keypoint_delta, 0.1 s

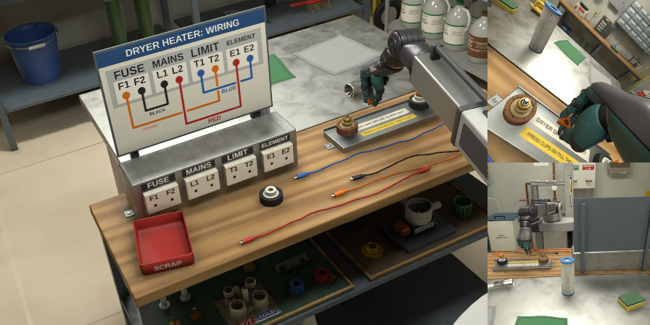R 264 897 1549, 0 100 -1, -43 0 90, 8, tips 15 35 122, 25 60 122, 6 57 122, -8 28 64, -17 31 56. Base. Camera 1000, -5 57 82, 100 9 0

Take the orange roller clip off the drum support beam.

R526522513497501508504501493t502523489i497488497m500491496r500500499l501500501 B500500500
